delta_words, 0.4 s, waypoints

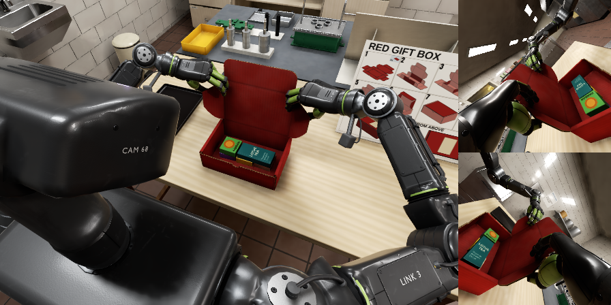R 160 506 556, -26 84 49, -79 -47 39, 29, tips 14 24 123, 22 66 124, 6 68 124, -10 40 61, -21 39 56. L -64 507 656, 53 83 14, -82 47 32, 29, tips 13 -26 123, 23 -71 124, 6 -70 123, -10 -40 61, -21 -39 55. Base. Camera 1549, -4 77 64, 100 5 0

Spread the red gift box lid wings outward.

R left 8 up 2 near 4 tipnear 6 cw 13 tipleft 9 open 1t502498500i501501500m500500501r500501498l500501498 L right 2 up 1 near 10 tipnear 11 ccw 13 tipright 2 close 1t502501500i501499501m500501501r499499497l500499498 B500500500
